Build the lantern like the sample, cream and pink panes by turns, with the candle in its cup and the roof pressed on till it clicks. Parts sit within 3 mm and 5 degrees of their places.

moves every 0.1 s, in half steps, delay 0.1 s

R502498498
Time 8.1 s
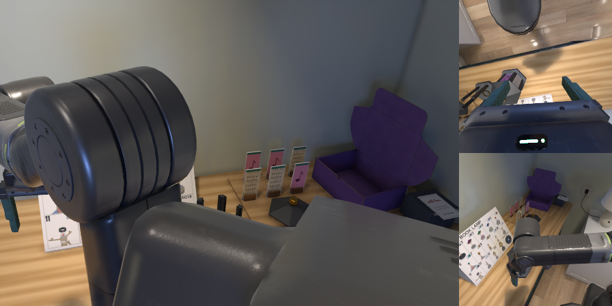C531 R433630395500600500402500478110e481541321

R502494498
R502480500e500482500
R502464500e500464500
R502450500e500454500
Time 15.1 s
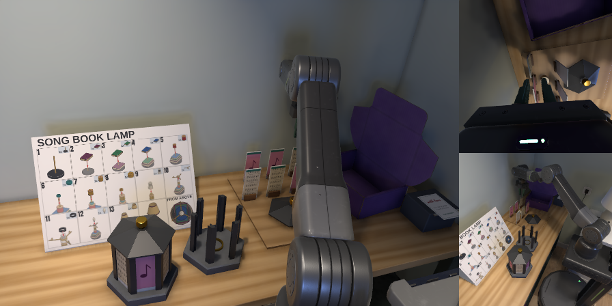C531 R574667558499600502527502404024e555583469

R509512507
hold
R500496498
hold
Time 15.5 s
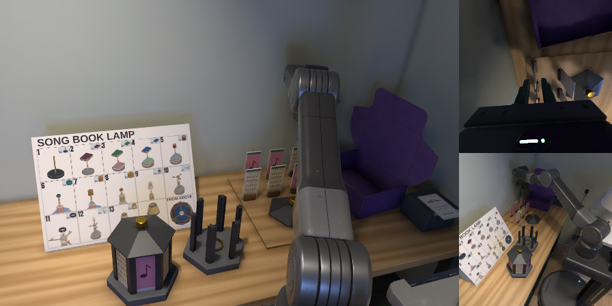C531 R578671561499600502532503405024e556589472

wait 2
R498496496
hold
R498496496
hold
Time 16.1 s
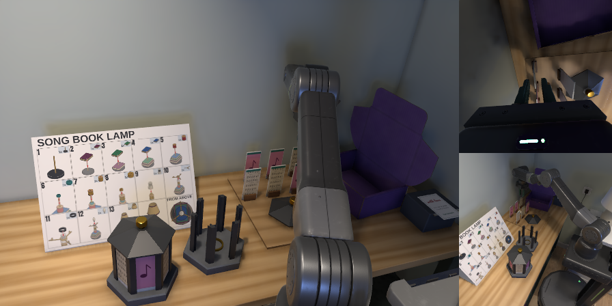C531 R578671561499600503531503405024e556589472

hold
R498498496
hold
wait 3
R498512498502500500497
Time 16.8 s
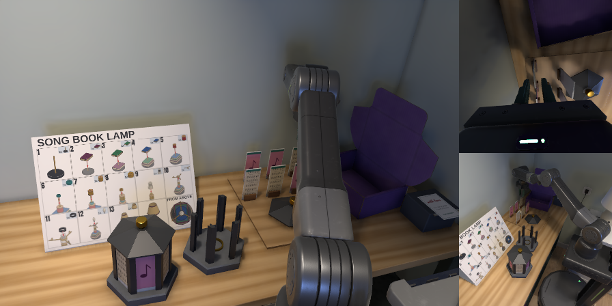C531 R577671560499600503531503405024e556588472

R496526500
R496538500
R498538500
R498534498500500500497
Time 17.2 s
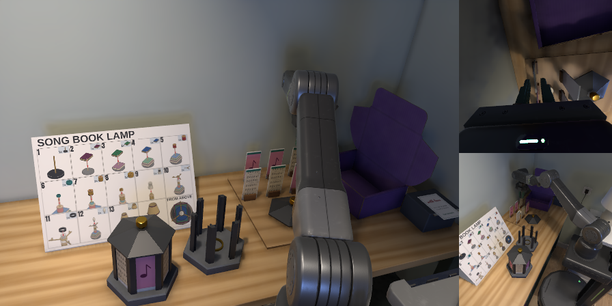C531 R577677561499600503531503405021e556591472

R498524498
R498512498502500500497
hold
hold
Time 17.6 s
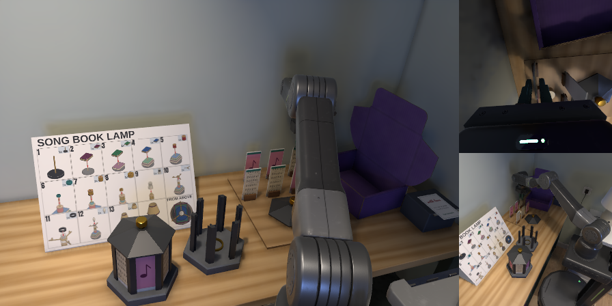C531 R577682561499600504531504405015e556593473

R500496498500500500497
hold
R500498498500500500497
hold
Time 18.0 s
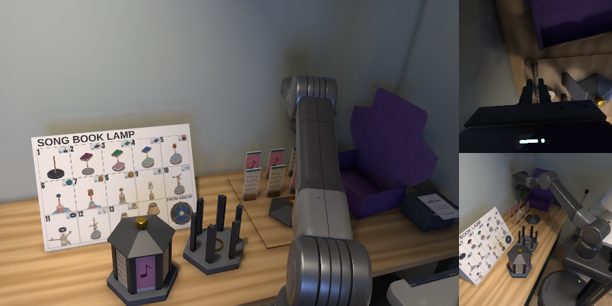C531 R577682561499600504531504405007e556593473

R498498496500500500497
hold
hold
hold
R500478496
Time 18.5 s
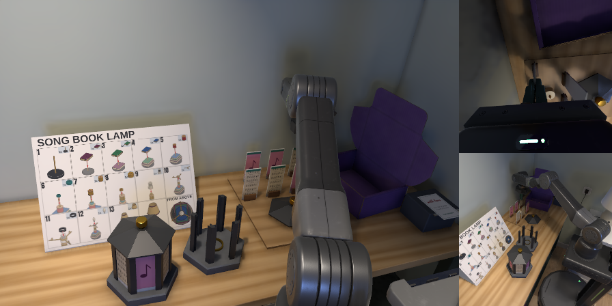C531 R577682561499600504531504405002e556593473

R500456496
R500442496500504500500
R498440494500508500500
R496430494498518500500
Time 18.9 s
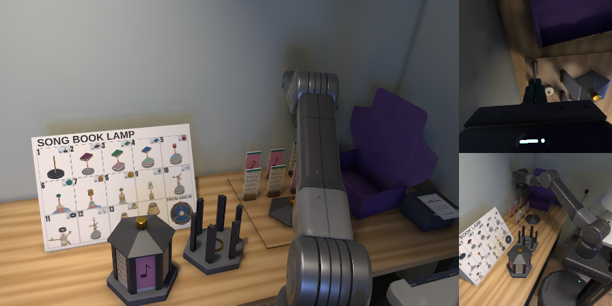C531 R577675561499600504530504405002e556590472

R493418492498528500500
R493414490500536500500
R493414490500538502500
R489420487498538502500
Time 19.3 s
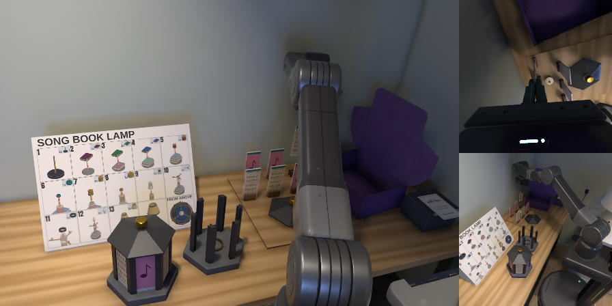C531 R576659560499600503512503401002e555582469

R487426485498538500500
R481434479500538500500
R476442472500538500500
R472448464498538502500
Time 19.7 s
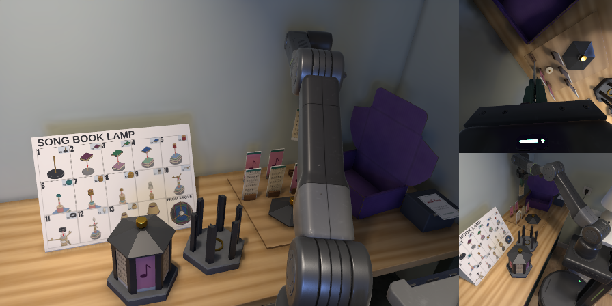C531 R574643557499600503483503401002e554574465

R467454460498538502500
R465458458500538500500
R463462456500538500500
R461464455498538500500
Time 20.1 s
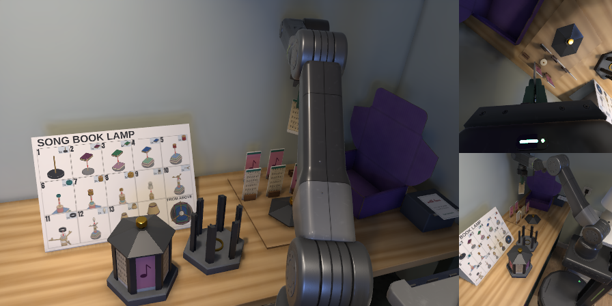C531 R567634550499600503456502410002e551563457

R459468453498538502500
R457470451498538502500
R456470447500538500500
R456472447500536500500
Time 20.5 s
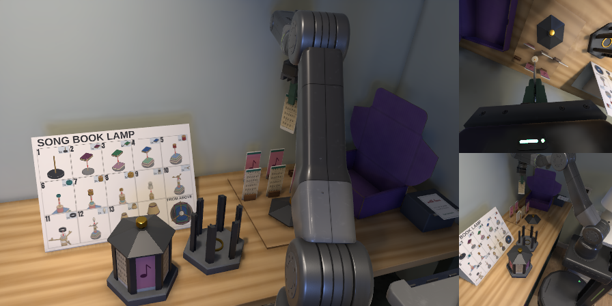C531 R559627540499600502433501426002e547552448

R454474445498538500500
R454476447498538502500
R452476445498538502500
R452478443498538500500
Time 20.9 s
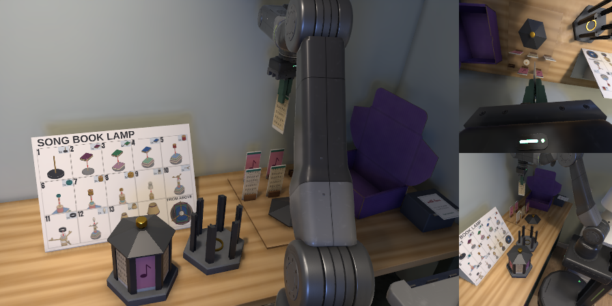C531 R549622529499600502415500448002e543543438

R452478443500538500500
R452480443500538500500
R452482443498538500500
R452484443498538502500
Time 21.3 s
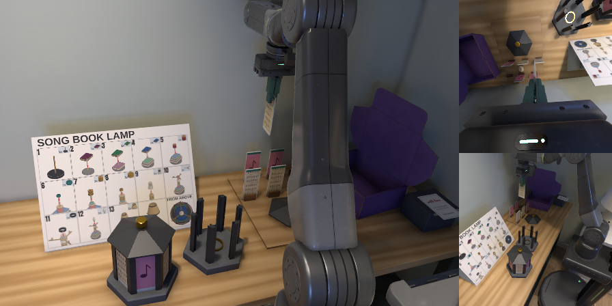C531 R539617518500600502404500474002e540536426

R454484443500538502500
R456484445500538500500
R454488447498538500500
R454492447498538500500
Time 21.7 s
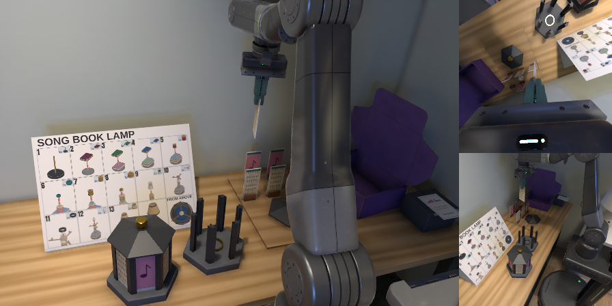C531 R529614506500600502400500502002e537530416

R456492449498538502500
R458492449500538502500
R461496451500538500500
R461502453500538500500
